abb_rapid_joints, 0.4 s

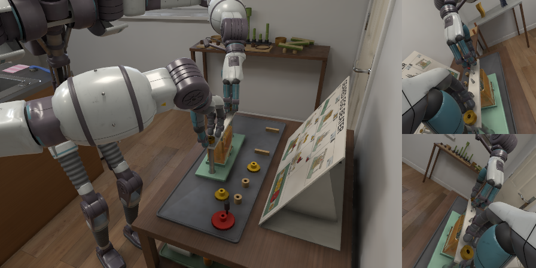R joints 94 28 -81 95 103 -62 -44, 637 101 156, -1 5 -100, -23 97 5, 35, tips 22 30 153, 34 86 155, 9 85 154. L joints 95 82 -88 124 87 -42 -9, 559 301 153, 2 -4 -100, -66 75 -4, 35, tips 21 -30 153, 34 -86 155, 9 -86 154. Torso joints 504. Base. Camera 1102 -403 605, -59 60 -54, 74 67 -6
T_ROB_R: MoveAbsJ [93.9,28.2,-80.8,95.3,102.7,-61.7,-44.1], vmax, fine, tool0;
T_ROB_R: g_MoveTo 35.5;
T_ROB_R: Set_thumb [21.6,29.8,152.8];
T_ROB_R: Set_index [33.7,85.9,154.6];
T_ROB_R: Set_middle [8.9,85.4,154.5];
T_ROB_L: MoveAbsJ [94.8,81.7,-87.9,123.9,87.1,-41.6,-8.5], vmax, fine, tool0;
T_ROB_L: g_MoveTo 35.5;
T_ROB_L: Set_thumb [21.0,-30.0,153.1];
T_ROB_L: Set_index [34.1,-86.1,155.0];
T_ROB_L: Set_middle [9.1,-85.6,154.2];
Set_torso [503.7];
Set_base [0.0,0.0,0.0];

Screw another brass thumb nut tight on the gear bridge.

T_ROB_R: MoveAbsJ [93.3,20.7,-77.9,84.0,111.6,-80.8,-71.8], vmax, fine, tool0;
T_ROB_R: g_MoveTo 33.0;
T_ROB_R: Set_thumb [21.6,31.8,152.8];
T_ROB_R: Set_index [33.7,82.9,154.7];
T_ROB_R: Set_middle [8.9,82.4,154.5];
T_ROB_L: MoveAbsJ [92.4,82.1,-86.7,132.2,53.8,-48.2,40.7], vmax, fine, tool0;
T_ROB_L: g_MoveTo 31.3;
T_ROB_L: Set_thumb [21.0,-33.5,153.1];
T_ROB_L: Set_index [34.1,-82.1,154.0];
T_ROB_L: Set_middle [9.1,-83.6,154.2];
Set_base [0.0,0.1,0.0];
